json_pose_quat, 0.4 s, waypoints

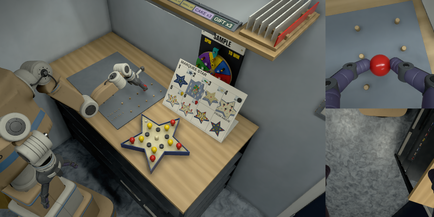R 347 -21 364, 0 0 -100, 0 100 0, 126, tips 0 -74 146, 0 74 147. L 254 738 81, 28 47 -84, 86 -51 0, 22, tips 0 20 145, 0 -19 146. Base. Camera 777 -189 1158, -25 58 -77, 91 41 1
{"right": {"position": [0.347, -0.021, 0.364], "rotation": [0.001, 0.000, -1.000, 0.001], "gripper": 0.126, "thumb": [0.000, -0.074, 0.146], "index": [0.000, 0.074, 0.147]}, "left": {"position": [0.254, 0.738, 0.081], "rotation": [0.142, -0.834, -0.472, -0.248], "gripper": 0.022, "thumb": [0.000, 0.020, 0.145], "index": [0.000, -0.019, 0.146]}, "base": [0.000, 0.000, 0.000]}

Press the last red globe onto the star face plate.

{"right": {"position": [0.347, -0.021, 0.363], "rotation": [0.000, 0.000, -1.000, 0.000]}, "left": {"position": [0.312, 0.629, 0.091], "rotation": [0.078, -0.922, -0.261, -0.273], "gripper": 0.007, "thumb": [0.000, 0.008, 0.141], "index": [0.000, 0.000, 0.139]}}
